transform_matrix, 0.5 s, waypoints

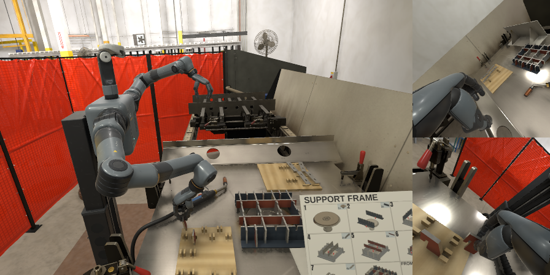R 323 -331 87, 2 0 -100, -98 19 -2, 0, tips 22 41 121, 25 59 124, 6 44 74, -13 40 66. L 515 240 485, 0 -1 -100, -92 39 0, 45, tips 17 -16 123, 26 -78 125, 6 -77 125, -15 -78 121. Base. Camera 315 -1128 714, 14 93 -34, 98 -17 -5
right matrix: -0.187 -0.982 0.016 0.323 -0.982 0.187 0.001 -0.331 -0.004 -0.016 -1.000 0.087; gripper: 0.000; thumb: 0.022 0.041 0.121; index: 0.025 0.059 0.124; middle: 0.006 0.044 0.074; ring: -0.013 0.040 0.066
left matrix: -0.385 -0.923 0.000 0.515 -0.923 0.385 -0.007 0.240 0.007 -0.002 -1.000 0.485; gripper: 0.045; thumb: 0.017 -0.016 0.123; index: 0.026 -0.078 0.125; middle: 0.006 -0.077 0.125; ring: -0.015 -0.078 0.121
base: 0.000 0.000 0.000

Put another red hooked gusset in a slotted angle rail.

right matrix: -0.247 -0.969 0.015 0.331 -0.969 0.247 0.005 -0.336 -0.009 -0.013 -1.000 0.170; thumb: 0.023 0.048 0.119; index: 0.024 0.052 0.121; middle: 0.006 0.044 0.075
left matrix: -0.385 -0.923 0.000 0.515 -0.923 0.385 -0.007 0.241 0.006 -0.003 -1.000 0.485; index: 0.027 -0.078 0.125; ring: -0.015 -0.078 0.120
